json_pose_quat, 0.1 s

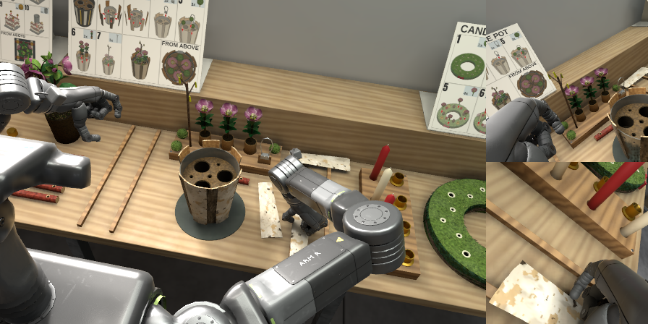R 480 -379 885, 1 20 -98, -2 -98 -20, 28, tips 16 17 109, 16 76 110, 6 44 67, -10 41 59, -22 41 54. L 440 97 1176, 5 -39 -92, -95 28 -17, 39, tips 15 -10 115, 15 -84 116, 6 -44 74, -10 -40 66, -21 -39 60. Base. Camera -176 -280 1796, 68 8 -73, 17 -98 6
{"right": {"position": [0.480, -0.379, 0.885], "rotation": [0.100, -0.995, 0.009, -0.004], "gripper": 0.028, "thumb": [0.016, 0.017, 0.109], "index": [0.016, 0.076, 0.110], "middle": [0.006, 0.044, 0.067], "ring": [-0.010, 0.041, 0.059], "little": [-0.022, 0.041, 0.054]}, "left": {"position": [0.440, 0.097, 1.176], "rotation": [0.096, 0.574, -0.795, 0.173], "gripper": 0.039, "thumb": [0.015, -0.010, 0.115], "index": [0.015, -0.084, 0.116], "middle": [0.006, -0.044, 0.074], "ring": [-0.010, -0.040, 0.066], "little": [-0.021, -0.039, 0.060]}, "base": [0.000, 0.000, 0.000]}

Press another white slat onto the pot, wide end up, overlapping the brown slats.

{"right": {"position": [0.479, -0.380, 0.901], "rotation": [0.100, -0.995, 0.009, -0.003], "gripper": 0.013, "thumb": [0.016, 0.023, 0.108], "index": [0.016, 0.071, 0.109], "middle": [0.006, 0.045, 0.066], "ring": [-0.010, 0.042, 0.058], "little": [-0.021, 0.041, 0.053]}, "left": {"rotation": [0.096, 0.573, -0.795, 0.172], "thumb": [0.015, -0.011, 0.114], "index": [0.015, -0.084, 0.115], "little": [-0.022, -0.039, 0.059]}}
